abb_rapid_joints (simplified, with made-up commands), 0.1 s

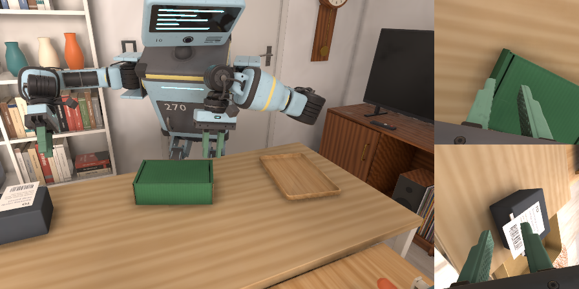R joints 120 69 -78 113 79 -56 -69, 595 -291 143, 61 33 -72, 65 32 69, 34. L joints 119 40 -67 109 82 -102 90, 531 175 145, 22 -4 -97, 39 -91 13, 28. Torso joints 301. Base. Camera 1199 280 494, -89 -12 -43, -14 99 2
T_ROB_R: MoveAbsJ [119.7,68.5,-78.4,112.9,78.6,-55.9,-69.1], v10, fine, tool0;
T_ROB_R: g_MoveTo 34.1;
T_ROB_L: MoveAbsJ [118.8,39.7,-67.3,109.0,81.6,-102.5,90.1], v10, fine, tool0;
T_ROB_L: g_MoveTo 28.1;
Set_torso [301.5];
Set_base [0.0,0.0,0.0];

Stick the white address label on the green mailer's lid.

T_ROB_R: MoveAbsJ [116.1,74.1,-77.3,105.5,88.9,-45.8,-88.7], v400, fine, tool0;
T_ROB_L: MoveAbsJ [123.5,32.7,-75.2,108.7,80.2,-101.6,87.7], v400, fine, tool0;
Set_base [-0.1,0.0,0.0];
